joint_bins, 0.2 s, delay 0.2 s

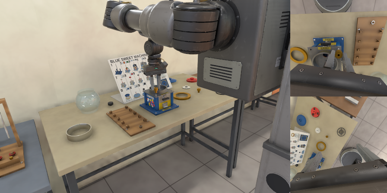R joints 150 54 -130 128 -80 21 23, 424 -400 382, 19 -8 -98, -74 -66 -9, 110. L joints 98 6 -109 90 -72 8 159, 523 60 153, 0 0 -100, 25 97 0, 24. Torso joints 741. Base. Camera -278 620 497, 79 -48 -37, -54 -84 -7

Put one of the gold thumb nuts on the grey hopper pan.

128 128 128 128 128 128 128 255 127 128 128 127 128 127 128 0 128 128 128 128
